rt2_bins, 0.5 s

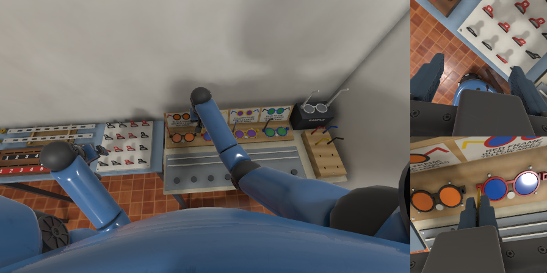R 561 -17 106, 9 0 -100, 1 -100 0, 8. L 369 399 211, 32 20 -93, 53 -85 0, 94. Base. Camera 95 -4 856, 47 -3 -88, -6 -100 0

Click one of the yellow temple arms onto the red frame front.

0 128 128 122 128 128 128 255 128 128 128 128 128 128 0 128 128 128
